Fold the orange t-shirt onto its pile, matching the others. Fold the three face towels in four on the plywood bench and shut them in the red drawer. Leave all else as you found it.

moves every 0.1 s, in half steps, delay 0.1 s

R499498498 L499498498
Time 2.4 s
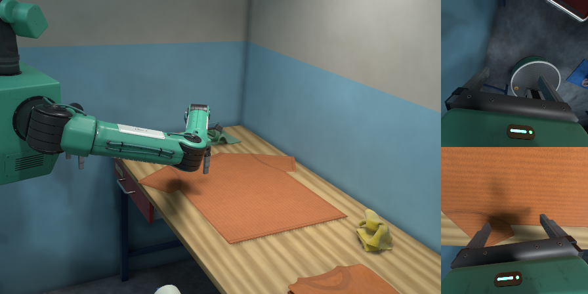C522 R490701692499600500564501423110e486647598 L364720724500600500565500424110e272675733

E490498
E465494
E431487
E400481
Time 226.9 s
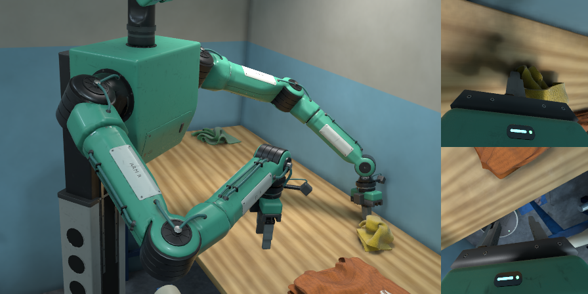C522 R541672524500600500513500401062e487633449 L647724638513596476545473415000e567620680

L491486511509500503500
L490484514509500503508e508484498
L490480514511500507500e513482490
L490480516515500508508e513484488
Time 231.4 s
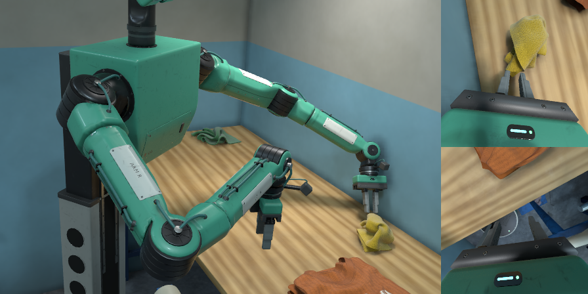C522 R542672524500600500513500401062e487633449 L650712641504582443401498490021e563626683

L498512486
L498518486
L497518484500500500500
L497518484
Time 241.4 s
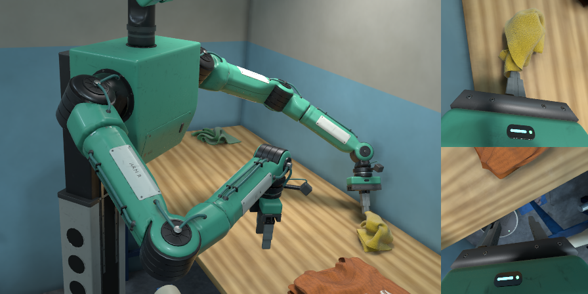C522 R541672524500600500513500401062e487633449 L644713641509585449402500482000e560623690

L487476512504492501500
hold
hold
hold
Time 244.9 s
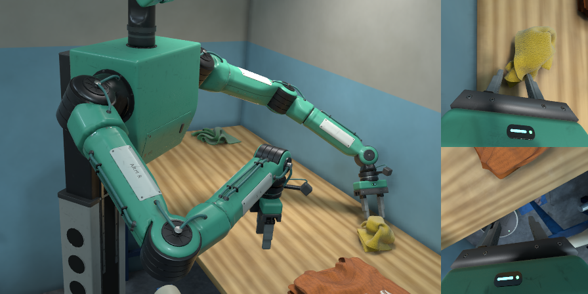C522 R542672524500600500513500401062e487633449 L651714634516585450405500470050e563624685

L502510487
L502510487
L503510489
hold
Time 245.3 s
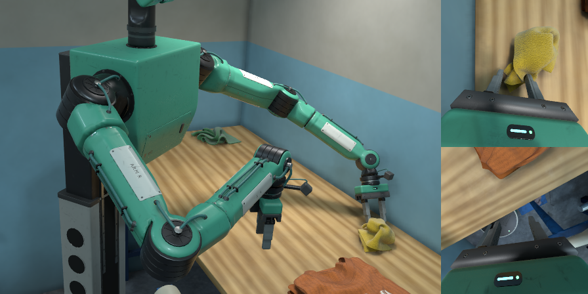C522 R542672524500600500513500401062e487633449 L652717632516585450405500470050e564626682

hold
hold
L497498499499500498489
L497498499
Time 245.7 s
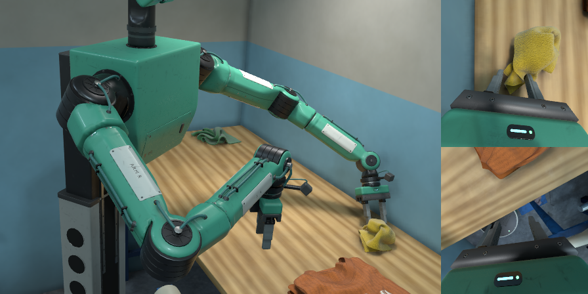C522 R541672524500600500513500401062e487633449 L653717631516585449405500470050e564627681

hold
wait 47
L497496499500500500490
hold
hold
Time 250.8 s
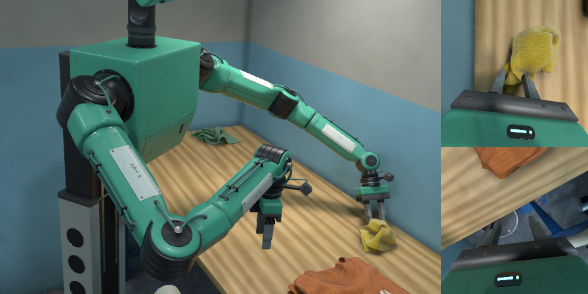C522 R542672524500600500513500401062e487633449 L653717631516585449405500470033e564627681

hold
L497498499500500500490
hold
hold
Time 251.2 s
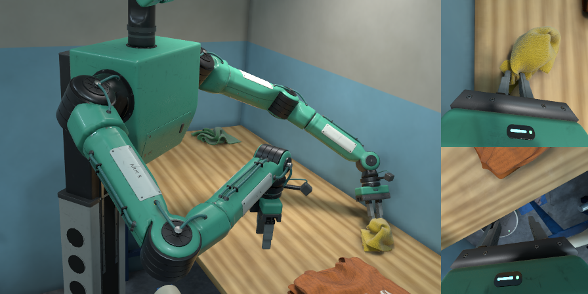C522 R542672524500600500513500401062e487633449 L653717631516585449405500470019e564627681

hold
L496496501502500499490
hold
L497496499
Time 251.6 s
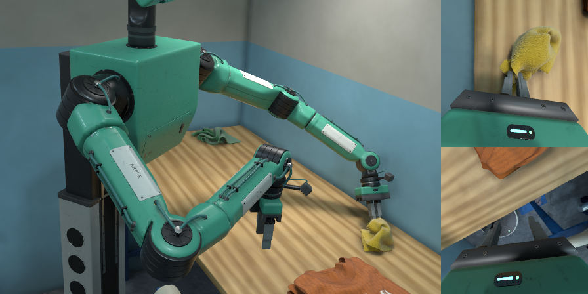C522 R542672524500600500513500401062e487633449 L653717631516585450405500470010e564627681

hold
L497498499500500500495
L497498499500500500495
hold
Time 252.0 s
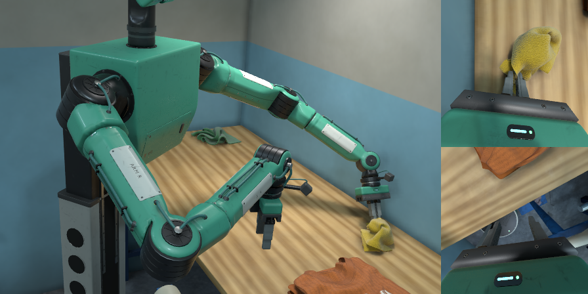C522 R542672524500600500513500401062e487633449 L653718631516585450405500470007e564627681

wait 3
L492474500505496503500
L484452501509494503500e502456527
L482440502514494504500
L480442502514494504500
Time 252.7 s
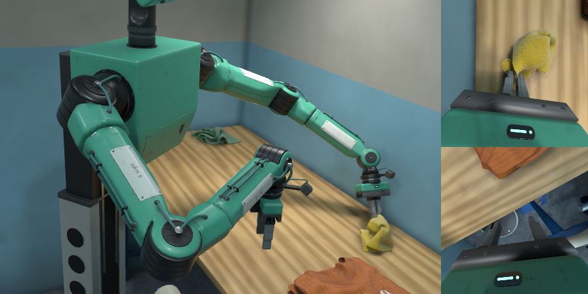C522 R542672524500600500513500401062e487633449 L652713631516587453405500468007e564622684

L480444502514494504500
L482444502514494506500
L482444502513494507500
L481442500512494505500
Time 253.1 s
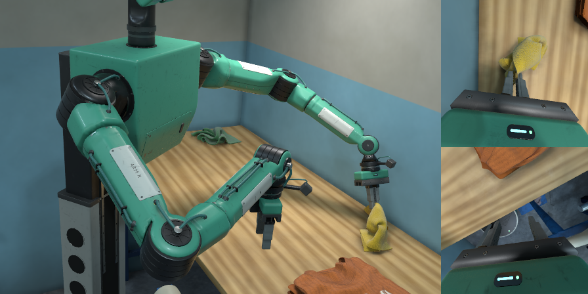C522 R541672524500600500513500401062e487633449 L648701632515592463407500464007e563612690

L473432494509496503500e495460518
L465424488507496502500
L462420487505496503500
L462418485503496503500
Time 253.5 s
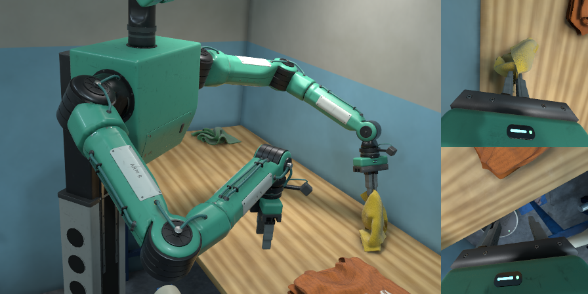C522 R542672524500600500513500401062e487633449 L643688631513594470408500461007e561604695

L463418482503498503500
L464420484505498503500
L464420484505496503500
L462418485505496503500
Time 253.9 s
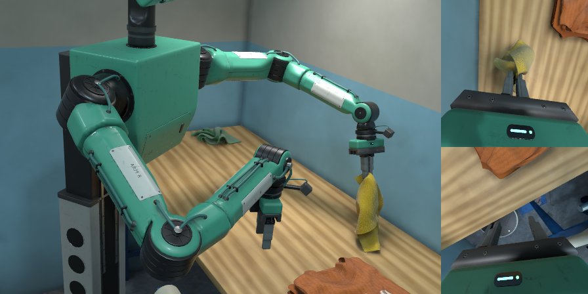C522 R542672524500600500513500401062e487633449 L635671628512596473409500459007e558598700

L462418485e494476508
L462418485503496501500e497474505
L463420482505496503500
L463420482505496503500
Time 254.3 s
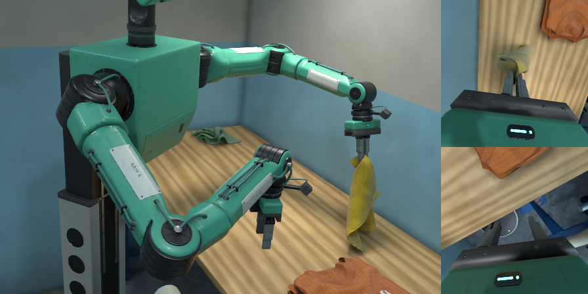C522 R541672524500600500513500401062e487633449 L628654624512596476410500457007e555593703

L464420484505496503500
L462418485
L462418485505498503500
L464426486505496503500
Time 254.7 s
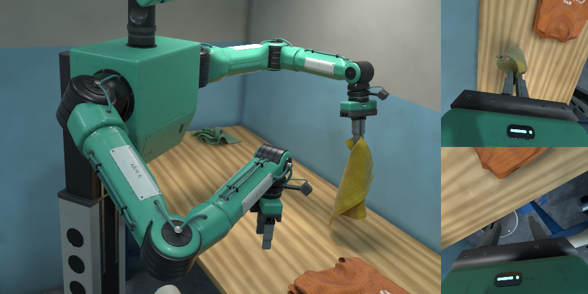C522 R542672524500600500513500401062e487633449 L620637621511597479411500455007e555589704

L476454491
L491482497
hold
hold
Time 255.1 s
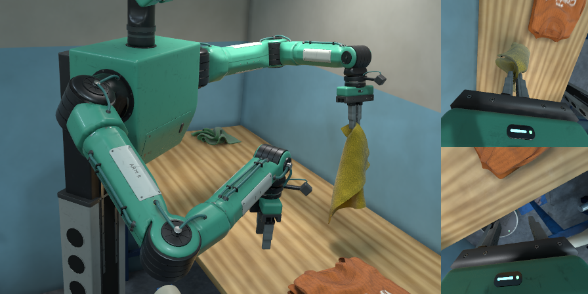C522 R541672524500600500513500401062e487633449 L616627619510598482411500454007e555587703

hold
hold
L495498497
hold
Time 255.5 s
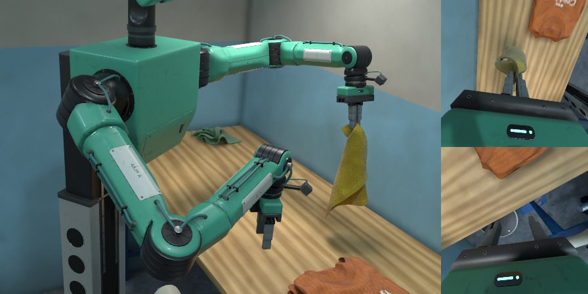C522 R542672524500600500513500401062e487633449 L616627619510598481411500454007e555587703

L496498499
hold
hold
hold
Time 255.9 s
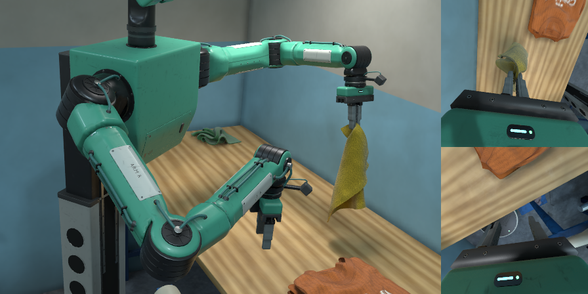C522 R542672524500600500513500401062e487633449 L616627619510598481411500454007e555587703

hold
hold
hold
hold
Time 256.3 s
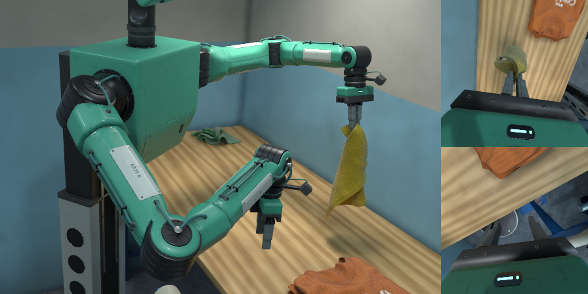C522 R542672524500600500513500401062e487633449 L616627619510598481411500454007e555587703

hold
hold
hold
B499501506
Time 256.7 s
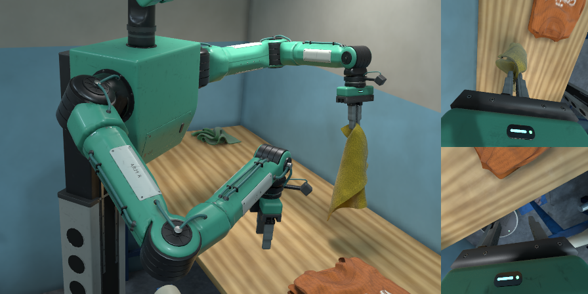C522 R542672524500600500513500401062e487633449 L616627619510598481411500454007e555587703

B497502515
B495504526
B493505536
B491507546
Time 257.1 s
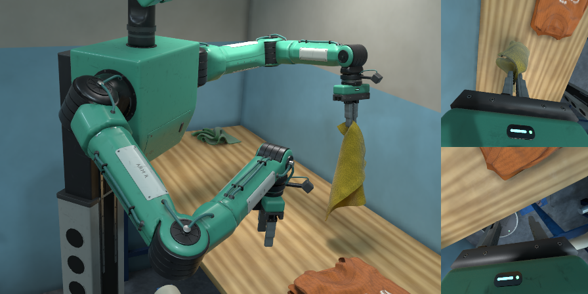C522 R543672529500600500518500402062e492633452 L613627627510598482413500450007e550587709

B489508554
B487509562
B486509568
B485510573
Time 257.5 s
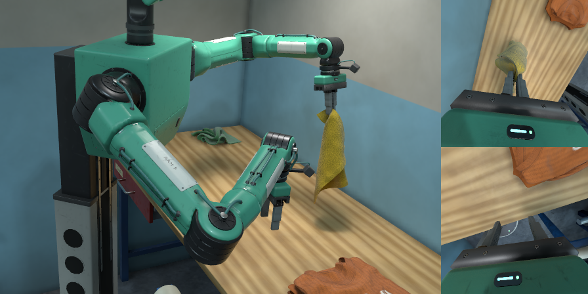C522 R548672550500600500533500406062e509633466 L602627659513598484422500437007e526587729

B485511577
B484512580
B484511581
B483511582
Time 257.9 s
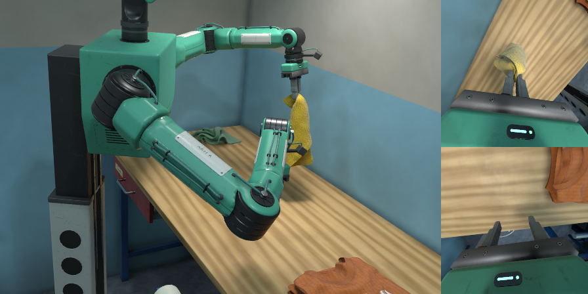C522 R548672582500600500553500415062e530633491 L576627699516598487438500421007e487587751

B484511580
B485511576
B485510573
B486509567
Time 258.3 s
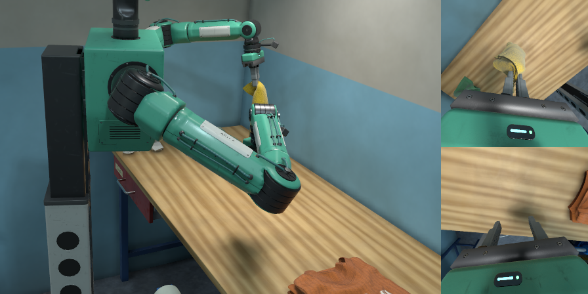C522 R541672614500600500572500430062e545633521 L540627735519598491459500409007e441587764

B488509560
B490508552
B492506543
B494504534
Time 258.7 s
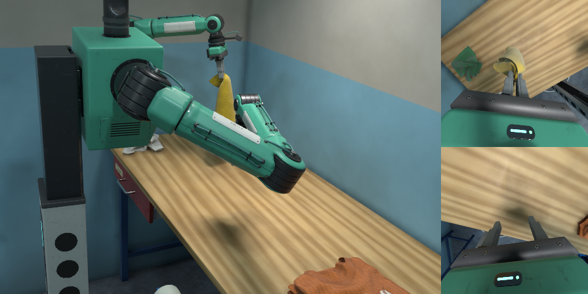C522 R530672637500600500583500444062e551633547 L508627756520598495476500403007e405587766

B496503523
B497502513
hold
hold
